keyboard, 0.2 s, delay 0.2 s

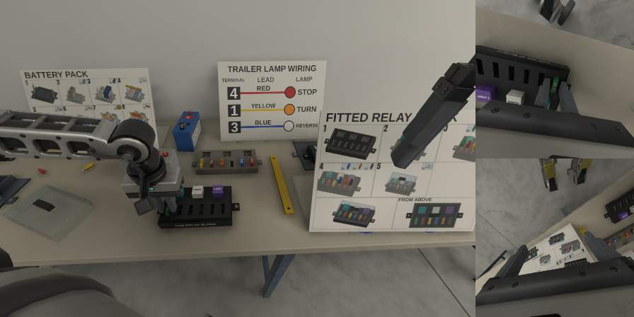R 231 122 117, 0 100 0, -94 0 35, 110. L -179 393 245, 0 100 0, -100 0 -5, 19. Base. Camera 448, 0 68 73, 100 0 0

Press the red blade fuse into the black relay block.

L> d22 r11 w19
